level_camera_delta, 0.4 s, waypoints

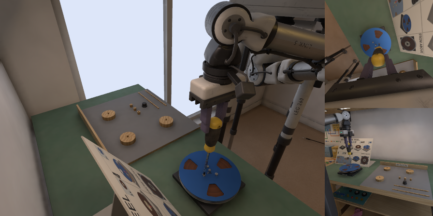R 114 285 362, 1 100 0, -88 1 -48, 31. Camera 520, -1 55 84, 100 1 0

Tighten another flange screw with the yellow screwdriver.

R501502497501612500491
